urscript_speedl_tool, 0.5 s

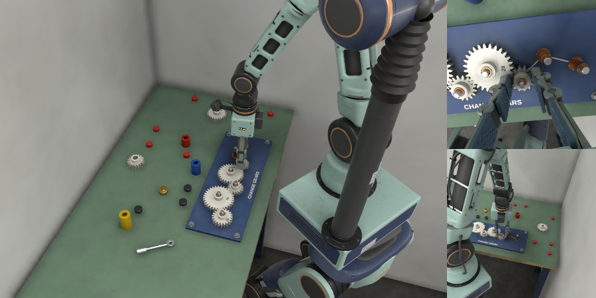R 68 943 929, 0 100 -1, 13 1 99, 32. Camera 992, 1 70 71, 100 -2 0

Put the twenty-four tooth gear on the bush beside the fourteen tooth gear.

speedl(in_tool([0.005, 0.012, -0.037, 0.00, 0.00, 0.00]), a=5)
rq_move(182)
